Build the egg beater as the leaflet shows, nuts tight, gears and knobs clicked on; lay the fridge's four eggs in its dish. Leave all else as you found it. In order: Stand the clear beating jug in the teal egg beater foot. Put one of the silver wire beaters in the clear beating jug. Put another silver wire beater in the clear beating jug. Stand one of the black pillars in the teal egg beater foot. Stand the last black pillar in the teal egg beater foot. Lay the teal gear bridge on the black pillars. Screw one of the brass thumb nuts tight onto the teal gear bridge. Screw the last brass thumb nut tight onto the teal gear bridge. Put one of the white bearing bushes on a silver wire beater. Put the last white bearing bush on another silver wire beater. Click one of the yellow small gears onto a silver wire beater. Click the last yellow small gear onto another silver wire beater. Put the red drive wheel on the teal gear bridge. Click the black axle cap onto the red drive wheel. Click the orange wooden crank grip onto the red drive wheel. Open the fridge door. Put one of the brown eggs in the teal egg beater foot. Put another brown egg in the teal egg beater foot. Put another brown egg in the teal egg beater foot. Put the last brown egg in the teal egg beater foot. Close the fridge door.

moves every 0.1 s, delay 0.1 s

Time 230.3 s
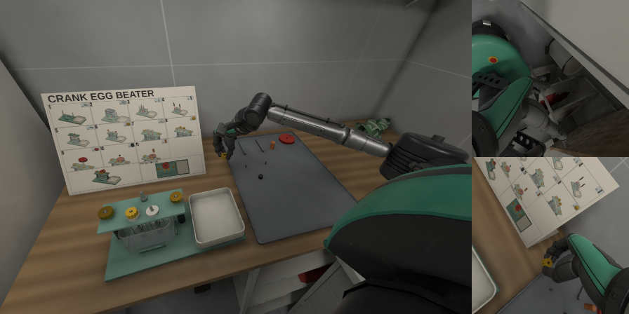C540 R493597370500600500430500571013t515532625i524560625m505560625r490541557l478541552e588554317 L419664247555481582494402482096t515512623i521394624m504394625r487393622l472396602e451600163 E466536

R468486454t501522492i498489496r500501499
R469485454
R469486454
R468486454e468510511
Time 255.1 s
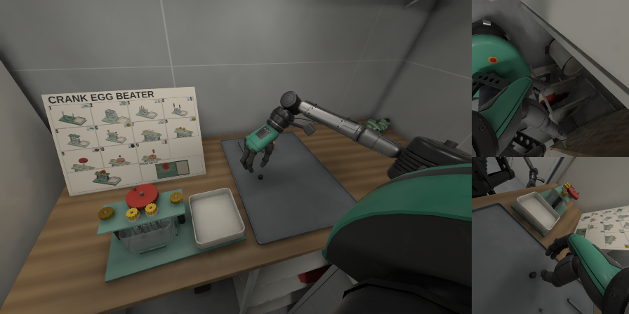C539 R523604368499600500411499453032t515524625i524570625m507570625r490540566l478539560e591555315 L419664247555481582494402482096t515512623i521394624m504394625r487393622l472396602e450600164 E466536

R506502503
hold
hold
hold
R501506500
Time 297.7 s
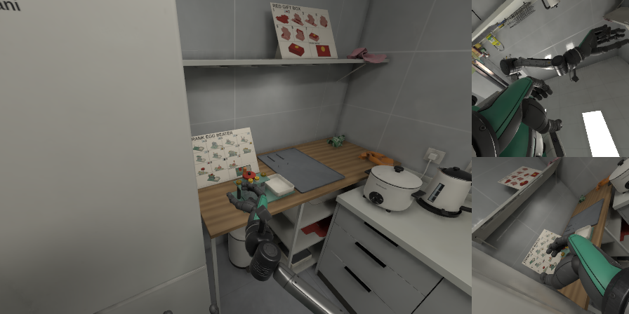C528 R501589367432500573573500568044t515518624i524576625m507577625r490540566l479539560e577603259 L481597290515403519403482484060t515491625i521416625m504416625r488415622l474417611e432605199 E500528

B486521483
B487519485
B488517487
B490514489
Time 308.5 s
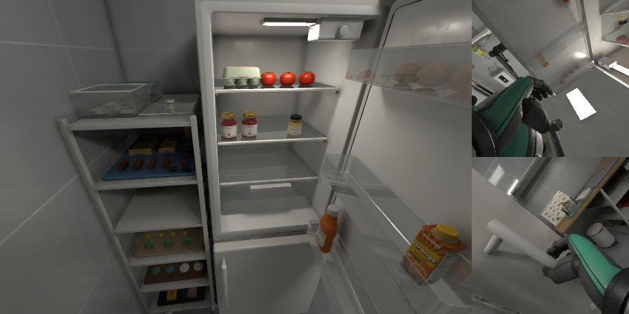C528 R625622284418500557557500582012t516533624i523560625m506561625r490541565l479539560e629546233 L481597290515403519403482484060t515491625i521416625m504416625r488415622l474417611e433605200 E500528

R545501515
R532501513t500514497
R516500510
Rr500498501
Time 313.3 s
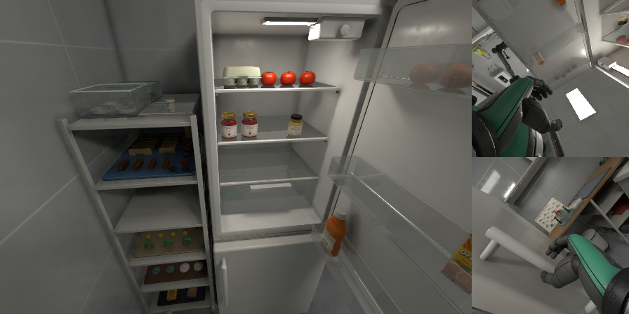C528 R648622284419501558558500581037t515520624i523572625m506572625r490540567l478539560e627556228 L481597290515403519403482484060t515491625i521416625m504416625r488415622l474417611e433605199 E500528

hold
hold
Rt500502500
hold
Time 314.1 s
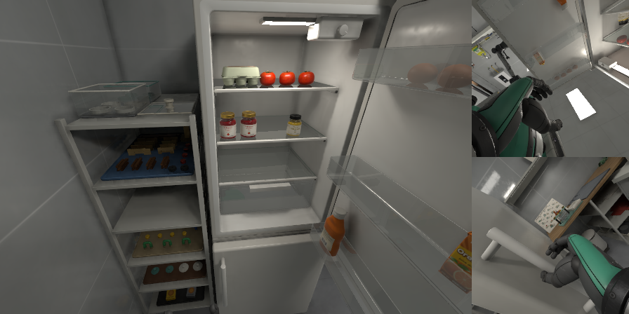C528 R648622284419501558558500581036t515521625i523572625m506572625r490540566l479539560e628556227 L481597290515403519403482484060t515491625i521416625m504416625r488415622l474417611e434605199 E500528

Rt500499500 B486480478
B483477474
B481474470
R500499499 B479471468
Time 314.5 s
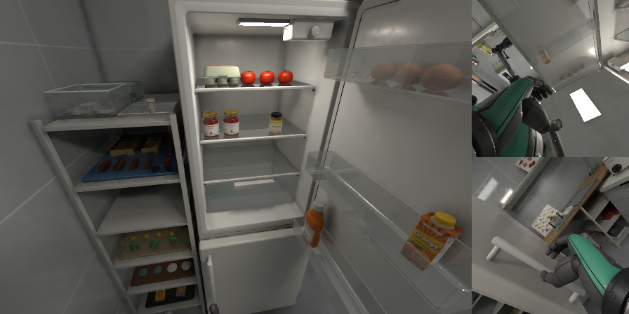C528 R648622284419501558558500581035t515521625i523572625m506572625r490540566l479539560e627556228 L481597290515403519403482484060t515491625i521416625m504416625r488415622l474417611e433605199 E500528

B477468465
B476467463
B475466461
B475465461
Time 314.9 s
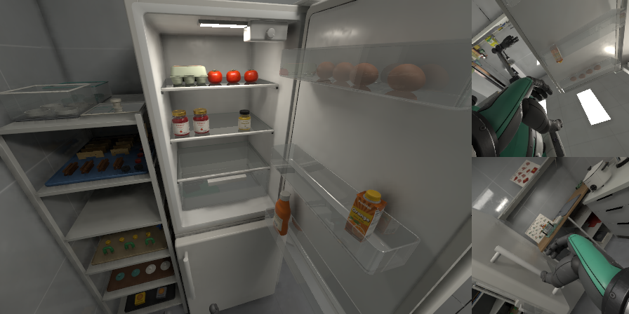C528 R648622284419501558558500581036t515521625i523572625m506572625r490540566l479539560e627556228 L481597290515403519403482484060t515491625i521416625m504416625r488415622l474417611e434605199 E500528

B475465462
B476466463
B477468464
B478470466
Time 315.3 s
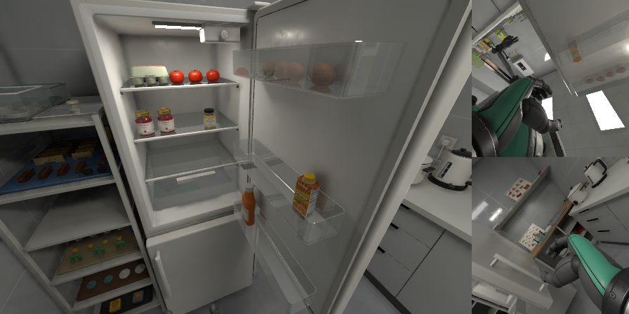C528 R648622284419501558558500581036t515521625i523572625m506572625r490540566l479539560e627556228 L481597290515403519403482484060t515491625i521416625m504416625r488415622l474417611e433605200 E500528

B480473470
B483476474
B486480477
B489484482
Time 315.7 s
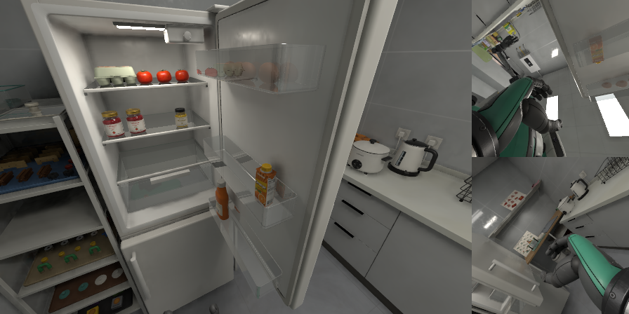C528 R648622284419501558558500581036t515521625i523572625m506572625r490540566l479539560e627556229 L481597290515403519403482484060t515491625i521416625m504416625r488415622l474417611e433605200 E500528

B492488487
B495493492
hold
hold
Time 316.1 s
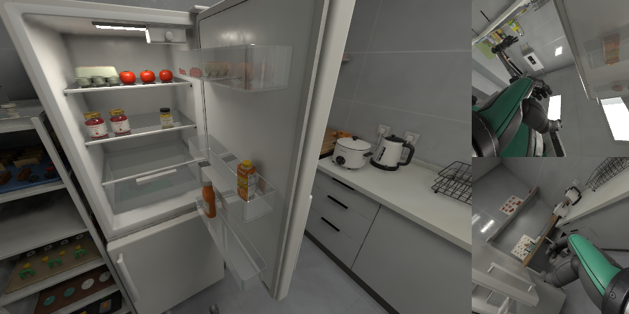C528 R648622284419501558558500581036t515521625i523572625m506572625r490540566l479539560e627556229 L481597290515403519403482484060t515491625i521416625m504416625r488415622l474417611e433605200 E500528

hold
hold
hold
hold
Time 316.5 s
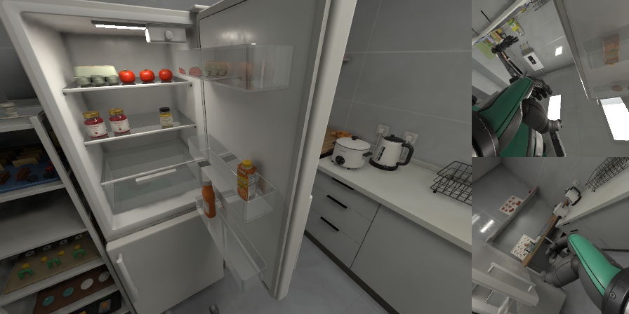C528 R648622284419501558558500581036t515521625i523572625m506572625r490540566l479539560e628556228 L481597290515403519403482484060t515491625i521416625m504416625r488415622l474417611e434605199 E500528

hold
Lt500503501i500496501m500498501r500503500
Lt500510501i501488501m501491501r500521493l501509500
Lt500517499i502484500m501484501r501538476l504533490
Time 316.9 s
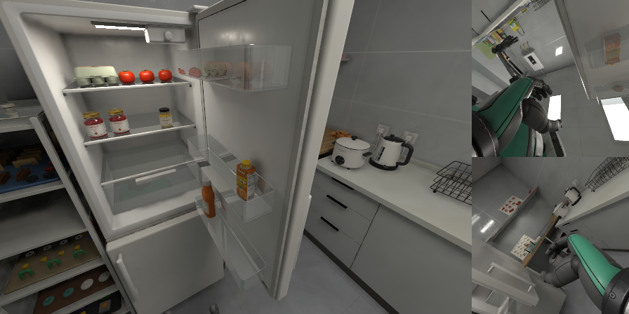C528 R648622284419501558558500581036t515521625i523572625m506572625r490540566l479539560e627556228 L481597290515403519403482484062t515492625i521414626m504415625r488415622l474417611e433605200 E500528

Lt500517498i502485498m502482500r502539453l506544466
Li502491498m502487499r502521457l503530451
Lr501506475l500507463
Ll499498482
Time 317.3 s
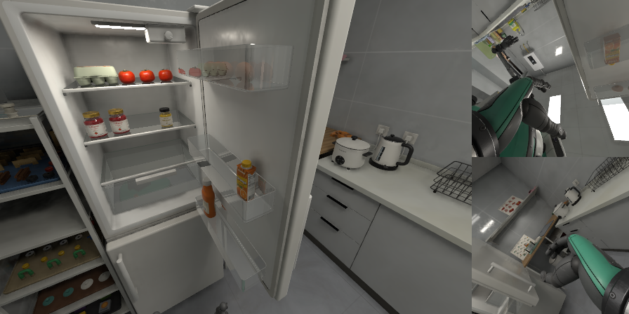C528 R648622284419501558558500581036t515521625i523572625m506572625r490540566l479539560e627556228 L481597290515403519403482484096t515509624i523397625m506398626r490459584l479460588e433605199 E500528

Lt500501500m500499500r501500498l500498495
Lr500500496l501500497
hold
R496502501 L504500500502502501500t500496501i500507501m500504500
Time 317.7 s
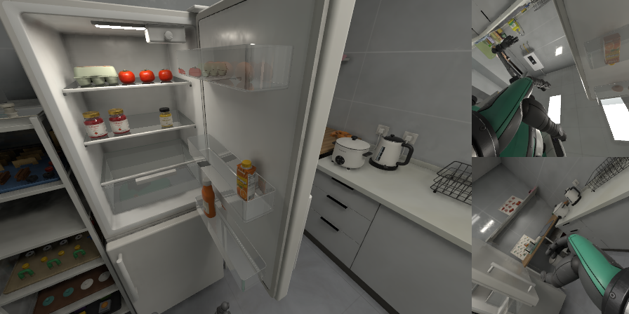C528 R648622284419501558558500581036t515521625i523572625m506572625r490540566l479539560e627556228 L481597290515403519403482484096t515512623i524394624m507394625r490460569l478461561e433605199 E500528

R485509504499499498500 L515499498509507502500t500490501i500512501m500510500
R472517509497499496500 L524498497516511503500t500486501i500514500m500512500
R459525513496499495500 L527498498519513504500t500488501i500512500m500512500
R451530515495498494500 L525499498521513505500i500505500m500511500e494510541
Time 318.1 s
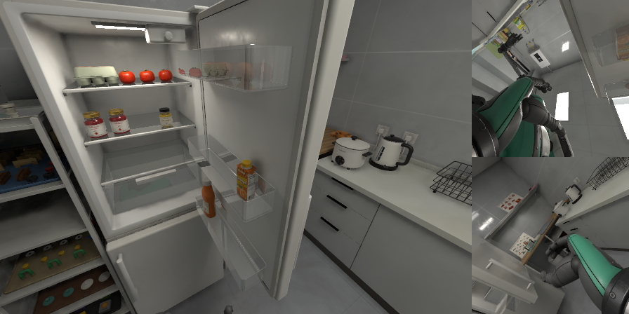C528 R642626286418504558558500582036t515521625i523572625m506572625r490540566l479539560e627555229 L487597289518402506402481490085t515504624i524407625m507403625r490460567l479461560e433608206 E500528

R445530515495497493500 L519499497523513506500i500503500m500505500e491508544
R442527515495496493500 L511500497525513507500t500498498m500504500e487504546
R440522514496494493500 L503500499527512506500t500497500i500505500m500505499r500499499e489501545
R439517514497493492500 L496499502528510505500t500502500i500501500m500501500
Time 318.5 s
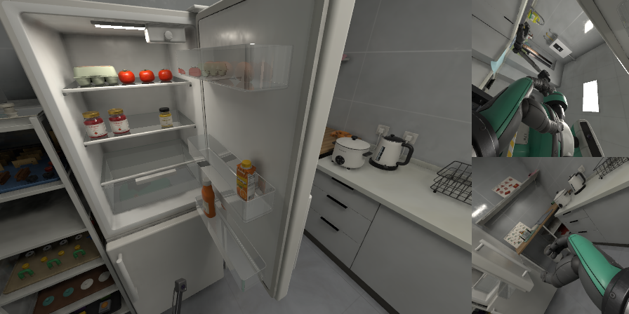C528 R623637291418514555555501583036t515521625i523572625m506572625r490540566l479539560e627555229 L495596287523406476403476501069t515496625i524413625m507412625r490460567l479461560e430611224 E500528

R438513514497493492500 L490498505527509504500t500498500
R437510514498492492500 L486497507526508504500t501480498i499509500m500509499r500500499l500500499
R436505513499491491500 L481495510526508503500t500502499i500499500m499500500e481489539
R435501512500490491500t500497500i500504500m500504500 L476491513527507501500t500502500i500498500m500499500r500500501l501500500e473482543
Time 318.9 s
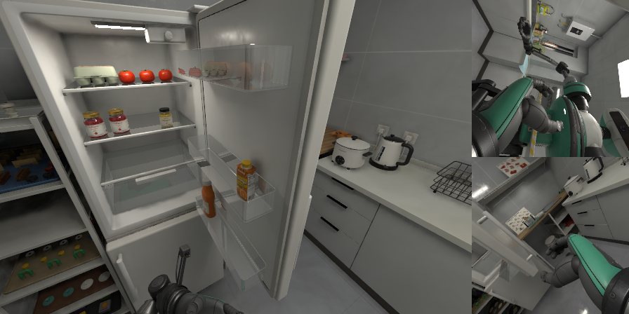C528 R597644297415525546547499588036t515521625i523572625m506572625r490540566l479539560e627557230 L493597286523424439405468504064t515494625i524415625m507414625r490460566l479461560e427610240 E500528

R435496513501489491500t500491500i500509500m500509500 L471488516528507500500t499508500i500494500m500495501r500500501l500500501e468474545
R436492513502488491500t500487500i500513500m500513500 L467483518528507498500i500498500e468468543
R437488513503487491500i500510500m500510500 L465479519528507497500t500501500e468464540
R437484512504487491500 L464474519528507496500m500499500e470461536
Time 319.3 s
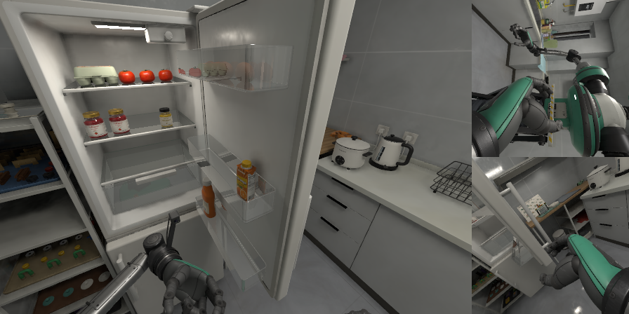C528 R570645301413535534534493594048t515516625i523578625m506578625r490540566l479539560e626560230 L482594291517455412406465500063t515492624i523414625m506415625r490460566l479461560e415600258 E500528

R438479512505486491500 L464469519528508495500e473458532
R440474512506485491500 L464465518528508494500e476457527
R442470511508484491500 L465462516528508493500e475452523
R443467511509484491500 L466460514527508492500e473445518
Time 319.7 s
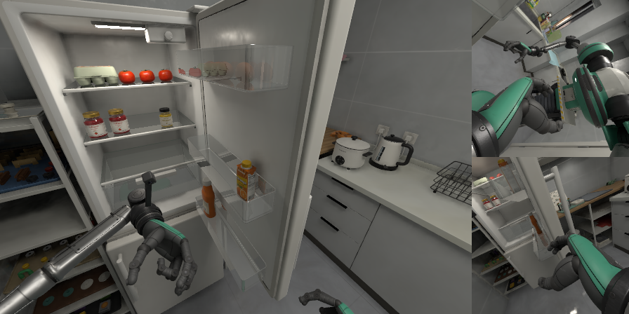C528 R540637306413546517510482598063t515508625i523586625m506586625r490540566l479539560e625565232 L465583299504498400404473497064t515493625i523414625m506414626r490460566l478461560e403583272 E500528

R445463510510483490500 L468459512526508492500e474441513
R448459510511482490500 L471458509525509492500e478442507
R453457509512482491500 L474458506524509492500e482443503
R458457507512483492500 L477458504523509491500e485447498
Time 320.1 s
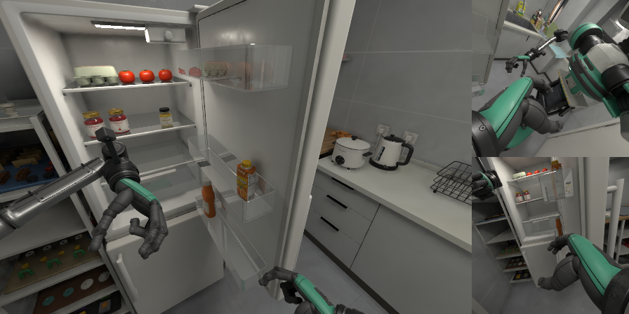C528 R520624309417556505486471595063t515508625i523586625m506586625r490540566l479539560e621572236 L452570304495531405401483500064t515493625i523414625m506413626r490460566l478461560e392560277 E500528

R465460506511484492500e495495538 L479459502523510491500e487449493
R469461505511484493500e495490540 L482458500523510492500e490452490
R472459504512483493500 L484456498524511491500e492454487
R473457503512482492500 L486455497524511491500e494457485
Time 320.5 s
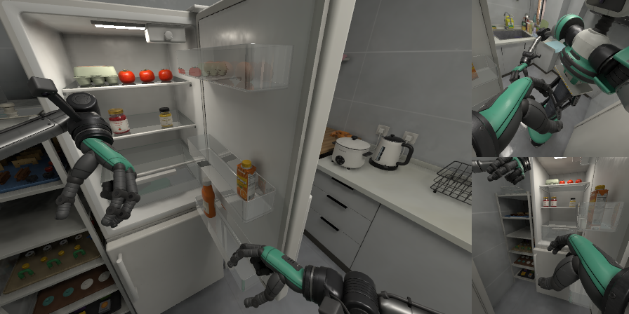C528 R502606311425566495457458580063t515508625i523586625m506586625r490540566l479539560e619571251 L441551306488565425401494511064t515493625i523414625m506413626r490460566l478461560e387538274 E500528

R474453502513481491500 L488454496525512491500e495461482
R474449502515480491500 L491454495526512491500e497468484
R476446501515479489500 L496454495526511491500e498477486
R479443500516479488500 L500453497526510491500e500481490
